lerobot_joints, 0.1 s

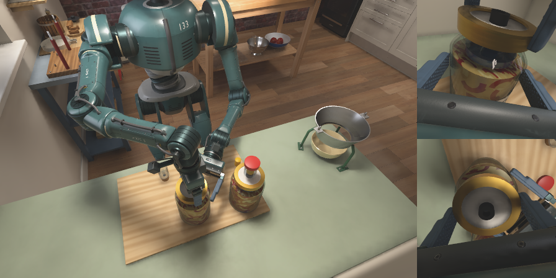R joints 82 13 -78 62 79 -95 -47, 569 -72 978, -1 0 -100, -100 -7 1, 92. L joints 21 11 -41 91 -148 20 -9, 552 -55 915, 71 -68 -17, -69 -72 0, 107. Torso joints 426. Base. Camera 892 -128 1567, -62 22 -76, 35 94 -1
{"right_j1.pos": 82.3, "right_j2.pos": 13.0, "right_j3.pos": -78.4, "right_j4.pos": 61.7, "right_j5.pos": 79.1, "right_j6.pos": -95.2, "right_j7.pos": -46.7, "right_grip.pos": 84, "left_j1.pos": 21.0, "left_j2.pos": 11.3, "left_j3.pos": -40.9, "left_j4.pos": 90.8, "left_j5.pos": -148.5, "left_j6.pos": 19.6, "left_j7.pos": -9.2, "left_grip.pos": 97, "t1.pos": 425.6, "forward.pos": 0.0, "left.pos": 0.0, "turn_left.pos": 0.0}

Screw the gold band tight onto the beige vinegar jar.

{"right_j1.pos": 82.3, "right_j2.pos": 13.0, "right_j3.pos": -78.3, "right_j4.pos": 61.8, "right_j5.pos": 78.8, "right_j6.pos": -95.6, "right_j7.pos": -19.6, "right_grip.pos": 78, "left_j1.pos": 20.9, "left_j2.pos": 11.2, "left_j3.pos": -40.8, "left_j4.pos": 91.0, "left_j5.pos": -148.6, "left_j6.pos": 19.8, "left_j7.pos": -9.2, "left_grip.pos": 88, "t1.pos": 424.4, "forward.pos": 0.0, "left.pos": 0.0, "turn_left.pos": 0.0}
